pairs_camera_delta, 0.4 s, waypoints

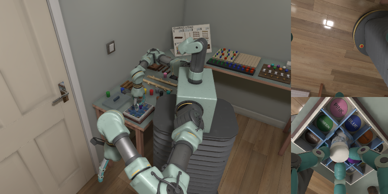R -51 51 1414, 0 80 60, 34 -56 75, 22, tips 0 -24 147, 19 12 147, -9 6 142. L -106 273 810, 2 80 60, -18 -59 79, 142, tips 0 82 147, 71 -41 147, -71 -41 147. Base. Camera 966, -2 -80 -60

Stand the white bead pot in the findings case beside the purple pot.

R: position x=+1 y=+28 z=+21 rotation rx=-0.2 ry=-0.2 rz=+0.3 grip=-15 thumb thumb_x=+0 thumb_y=+9 thumb_z=-3 index index_x=-8 index_y=-12 index_z=-5 middle middle_x=+0 middle_y=-1 middle_z=-1 | L: position x=+0 y=+0 z=+0 rotation rx=+0.0 ry=+0.2 rz=+0.5 | base forward=+1 left=+0 turn_left=+0.0
